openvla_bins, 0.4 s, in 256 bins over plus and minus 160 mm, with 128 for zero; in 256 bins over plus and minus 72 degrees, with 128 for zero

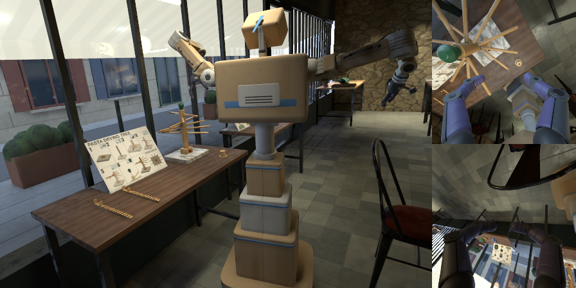R 878 -206 1328, 11 64 76, -78 53 -34, 23, tips 0 -20 130, 0 19 130. L -113 -318 1729, 7 96 28, 93 -16 32, 70, tips 0 44 145, 0 -43 145. Base. Camera 582, -8 -96 -28

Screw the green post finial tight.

128 128 128 128 128 128 46 128 128 128 128 128 128 177 128 143 126 109 122 142 128 128 128 128 128 128 128 128 128
